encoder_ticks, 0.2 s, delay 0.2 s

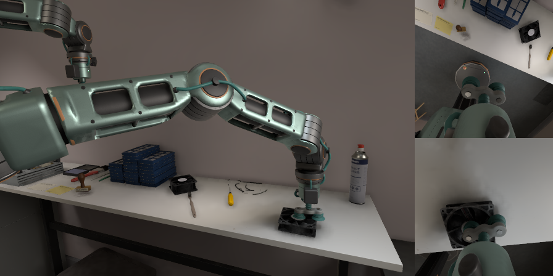R joints 107 42 -35 47 -35 -51 -19, 498 -725 778, -1 -2 -100, 0 -100 2, 0. L joints 150 -14 49 72 52 -72 -1, 498 -58 1122, 0 0 -100, 0 -100 0, 40. Torso joints 573. Camera -164 -636 1125, 95 26 -19, 26 -96 -4
3268,2524,1655,2581,1646,1470,1828,0,3753,1891,2607,2863,2635,1232,2036,40,573

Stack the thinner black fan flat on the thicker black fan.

3382,2417,1599,2720,1667,1480,1893,0,3751,1889,2605,2860,2634,1231,2036,40,573
